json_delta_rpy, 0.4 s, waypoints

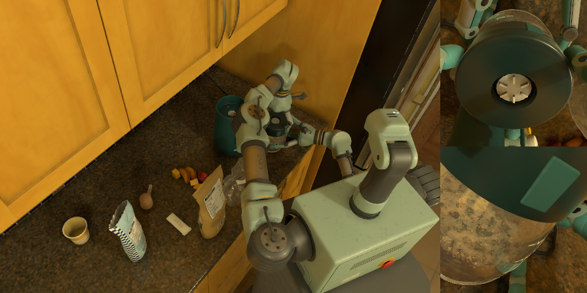R 587 -137 975, 68 72 -16, 73 -68 0, 100, tips 0 -90 142, 33 27 147, -33 25 147. L 573 -108 1054, 0 0 -100, -95 -32 0, 97, tips 0 57 146, 49 -27 146, -48 -30 146. Base. Camera -235 461 2105, 57 -24 -78, -38 -93 1

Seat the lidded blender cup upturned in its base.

{"right": {"position": {"x": 0.9, "y": 3.7, "z": -0.4}, "rotation": {"roll": 0.1, "pitch": 0.1, "yaw": 2.9}, "grip": 0.58, "thumb": {"thumb_x": 0.0, "thumb_y": 24.3, "thumb_z": 8.7}, "index": {"index_x": -8.5, "index_y": -20.2, "index_z": -3.7}, "middle": {"middle_x": 8.5, "middle_y": -18.9, "middle_z": -3.8}}, "left": {"position": {"x": -1.0, "y": -1.6, "z": -1.5}, "rotation": {"roll": -0.4, "pitch": 0.1, "yaw": -8.8}, "grip": 0.58, "thumb": {"thumb_x": -1.0, "thumb_y": -28.9, "thumb_z": -3.9}, "index": {"index_x": -32.1, "index_y": 29.2, "index_z": -10.1}, "middle": {"middle_x": 45.0, "middle_y": 12.5, "middle_z": -10.0}}}
